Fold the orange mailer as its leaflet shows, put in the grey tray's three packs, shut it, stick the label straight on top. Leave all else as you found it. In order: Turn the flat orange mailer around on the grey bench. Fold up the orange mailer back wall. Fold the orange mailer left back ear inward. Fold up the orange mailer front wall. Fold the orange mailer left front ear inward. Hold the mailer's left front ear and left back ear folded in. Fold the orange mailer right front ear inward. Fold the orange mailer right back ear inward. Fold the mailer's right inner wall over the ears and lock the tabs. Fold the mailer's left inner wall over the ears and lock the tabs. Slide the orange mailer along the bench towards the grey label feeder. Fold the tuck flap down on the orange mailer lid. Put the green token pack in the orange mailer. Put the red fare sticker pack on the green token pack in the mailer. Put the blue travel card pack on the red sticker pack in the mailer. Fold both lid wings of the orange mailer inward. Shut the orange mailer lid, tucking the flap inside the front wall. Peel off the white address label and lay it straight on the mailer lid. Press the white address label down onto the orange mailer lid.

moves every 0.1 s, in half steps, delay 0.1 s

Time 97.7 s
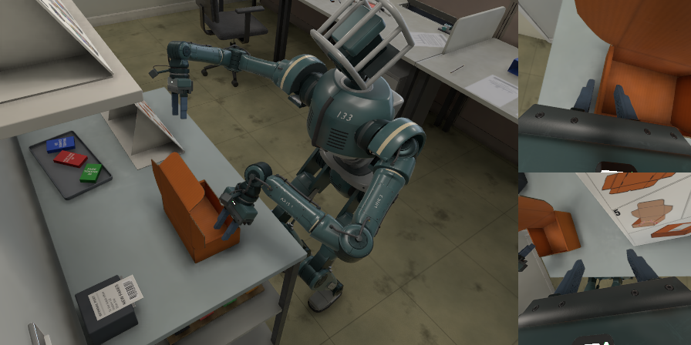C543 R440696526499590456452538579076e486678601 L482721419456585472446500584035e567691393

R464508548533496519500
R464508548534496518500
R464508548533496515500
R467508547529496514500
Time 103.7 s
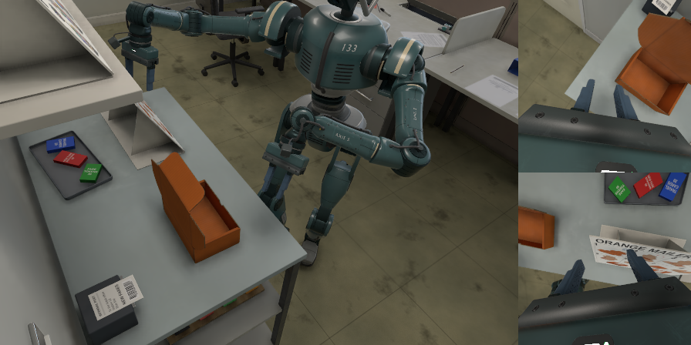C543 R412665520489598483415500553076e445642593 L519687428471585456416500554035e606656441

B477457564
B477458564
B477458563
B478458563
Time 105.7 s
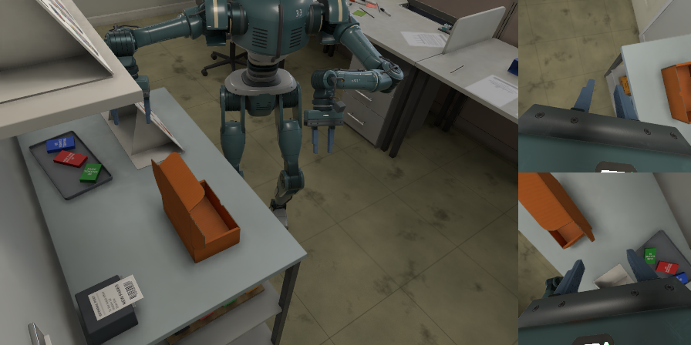C543 R418665473503598480401500484076e395642549 L559687474508585448401500485035e617656541

hold
hold
hold
hold
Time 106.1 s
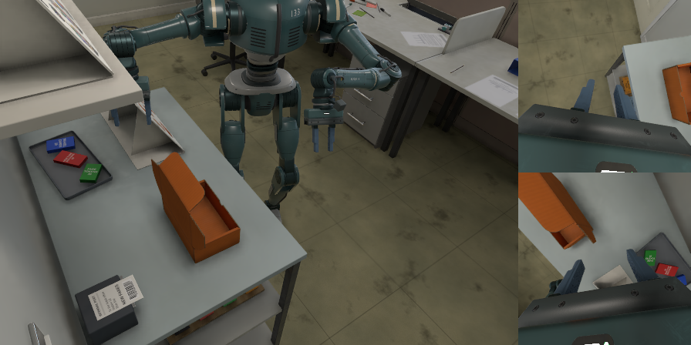C543 R419665472504598480402500482076e394642548 L560687475509585448401500483035e617656543

hold
E499500
E484500
E455500
E420500
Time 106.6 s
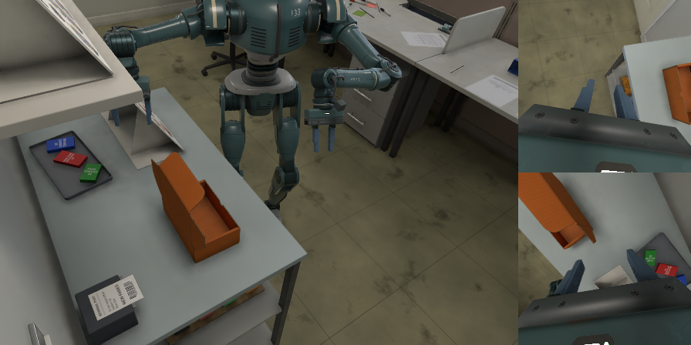C543 R419665472504598480402500482076e394642548 L560687475509585448401500483035e617656543

E393500
E382500
E392500
E421500
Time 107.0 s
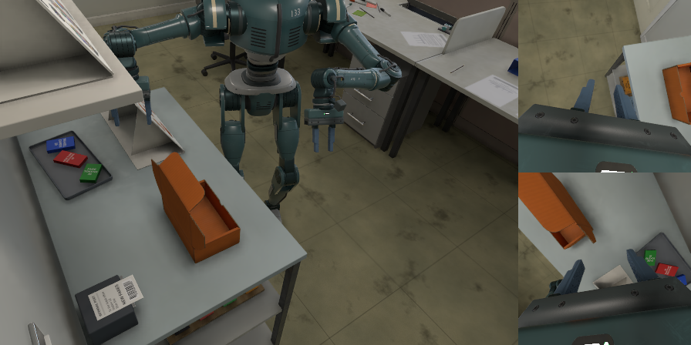C543 R419665472504598480402500482076e394642548 L560687475509585448401500483035e617656543

hold
hold
hold
hold
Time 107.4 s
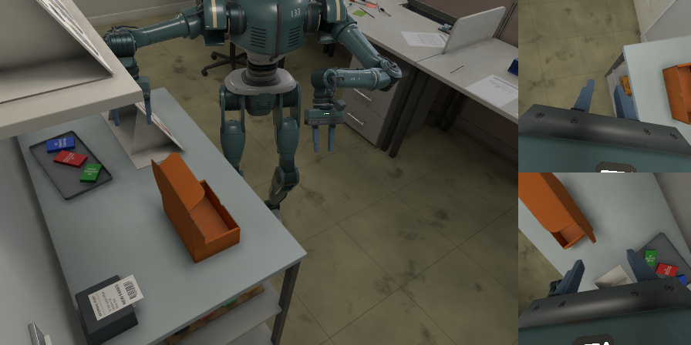C543 R419665472504598480402500482076e394642548 L560687475509585448401500483035e617656543

hold
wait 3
Re494482508
Re492472509
Re492476512
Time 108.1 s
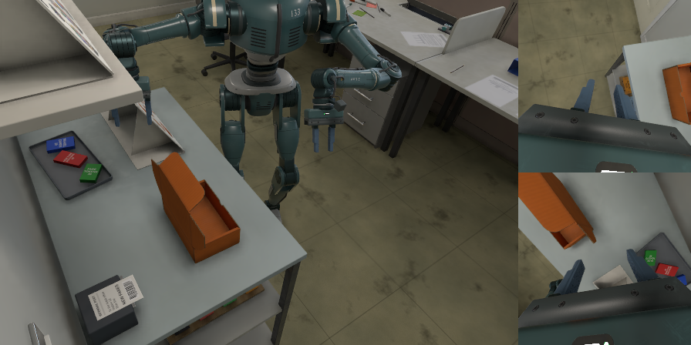C543 R419665472503598480402500482076e394640548 L560687475509585448401500483035e617656543

Re494478508
Re494478508
R500500500
Re497482505 Le500500500
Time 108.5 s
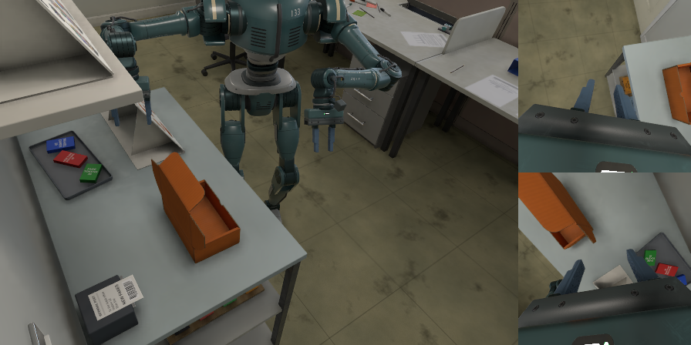C543 R419665472503598480402500482076e393635550 L560687475509585448401500483035e617656543

R500502500
Re498480507 Le500500500
hold
Re498484504 Le500500500
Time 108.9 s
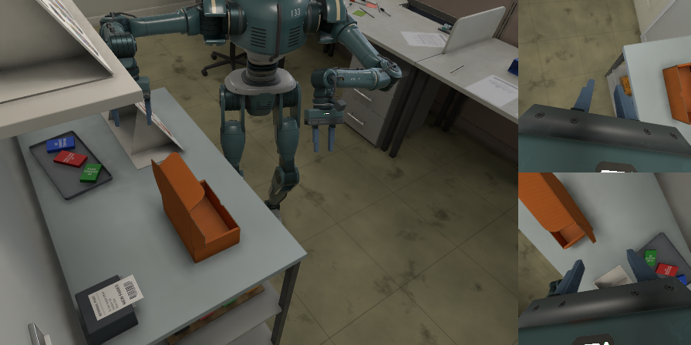C543 R419665472503598480402500482076e392632551 L560687475509585448401500483035e617656543

hold
hold
hold
hold
R485516507
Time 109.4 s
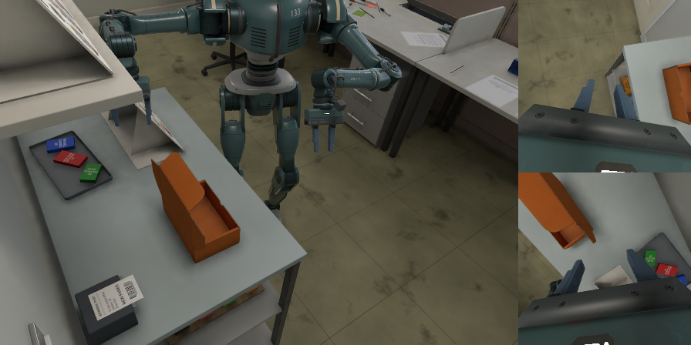C543 R419665472503598480402500482076e392630551 L560687475509585448401500483035e617656543

R467534514
R451552522500502500500
R441562526500504500500
R432572530500506500500
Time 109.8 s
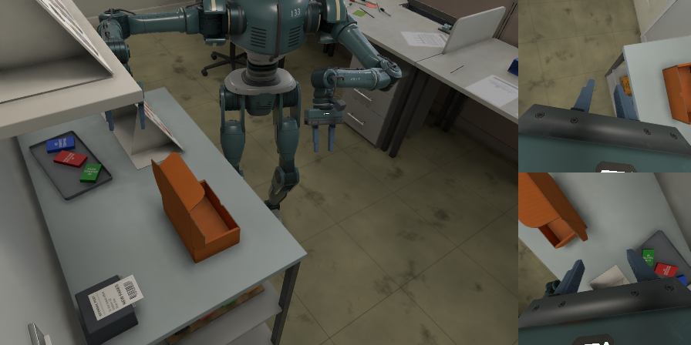C543 R412673475503598480402500483076e390631556 L560687475509585448401500483035e617656543

R427576531500506500500
R425578531499508498500
R425578531499508498500
R426578533500508500500
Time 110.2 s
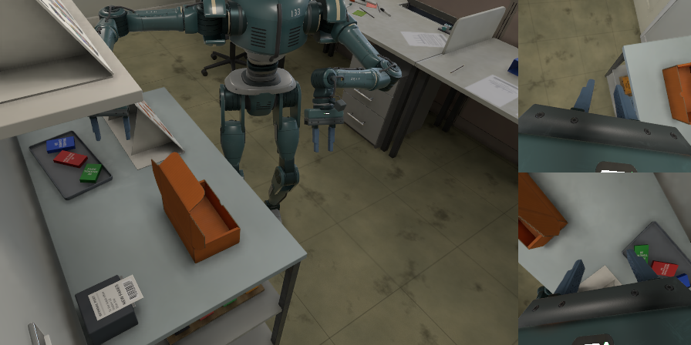C543 R397689481503598480401500488076e387633566 L560687475509585448401500483035e617656543

R426578533500508500500
R425578531500508500500
R423578532500508500500
R426578533498506501500
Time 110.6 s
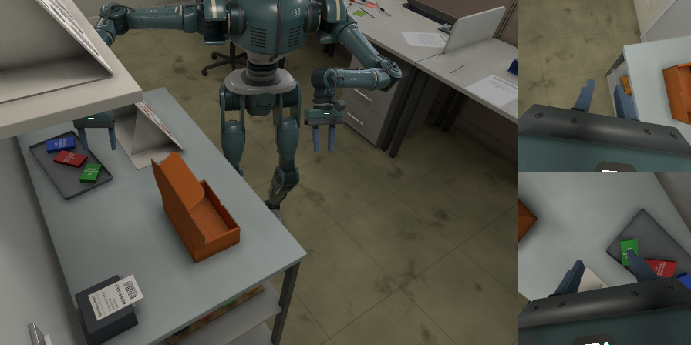C543 R381705488502598480400501493076e386632572 L560687475509585448401500483035e617656543

R429578530498506501500
R442576524500506500500
R459574516501504502500
R476566509
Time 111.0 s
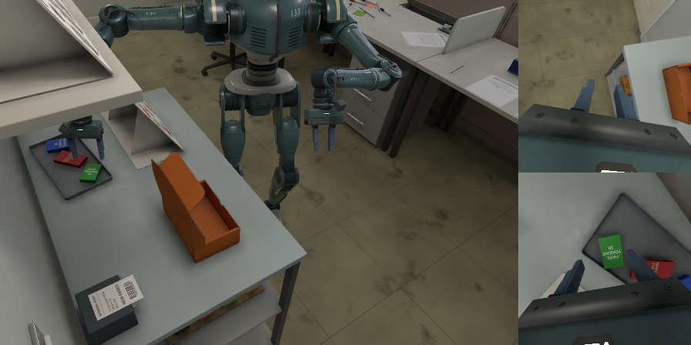C543 R368721493501598479400501498076e386633570 L560687475509585448401500483035e617656543

R493556504
R500532500
R500512500
hold
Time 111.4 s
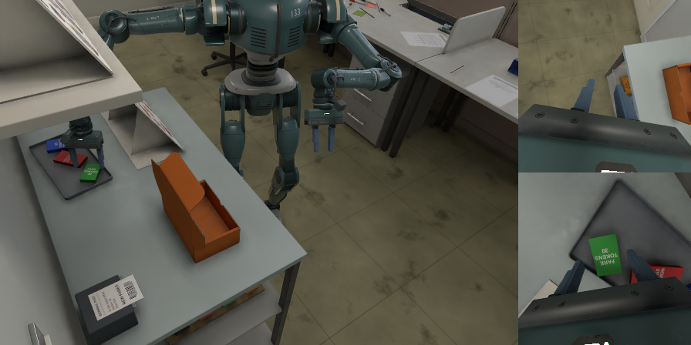C543 R366731494500598479400500498076e387636565 L560687475509585448401500483035e617656543

R501500502500502500500
hold
hold
R496518501500502500497
R493538501500506500500
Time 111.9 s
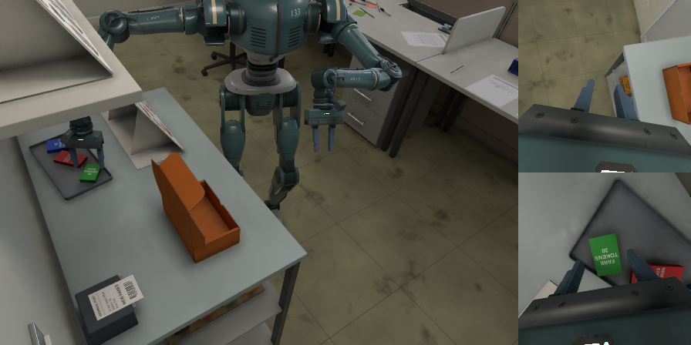C543 R366731494500598479400500499076e387636565 L560687475509585448401500483035e617656543

R496544501
R500536500
R500520500
hold
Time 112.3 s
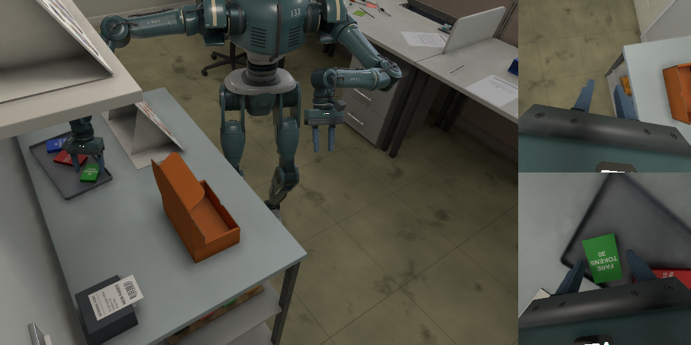C543 R365739495500598480400500502073e389639561 L560687475509585448401500483035e617656543

hold
R500500500500500500495
hold
R500500500500500500495
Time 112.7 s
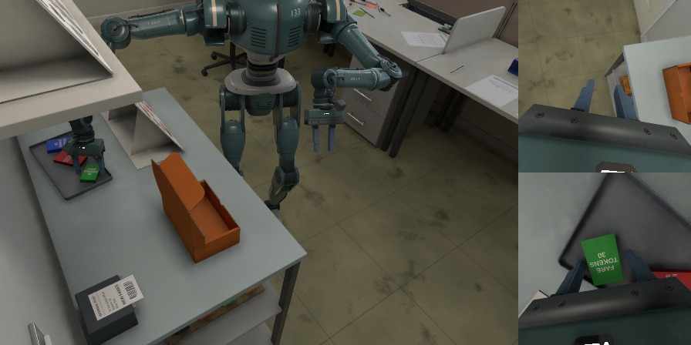C543 R365740495500598479400500502068e389639560 L560687475509585448401500483035e617656543

hold
R500500500500500500495
hold
R500500500500500500495
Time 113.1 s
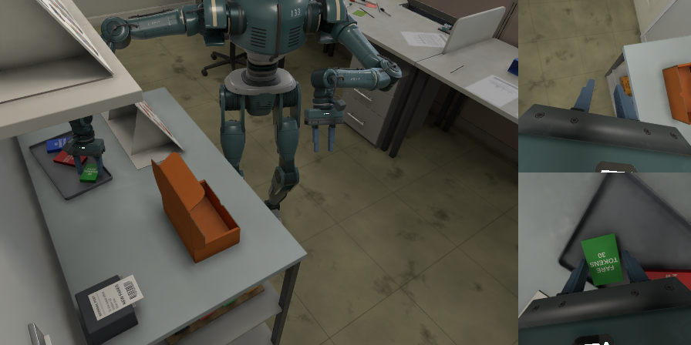C543 R365740495500598479400500502058e389639560 L560687475509585448401500483035e617656543

hold
R500500500500500500495
hold
R500500500500500500495
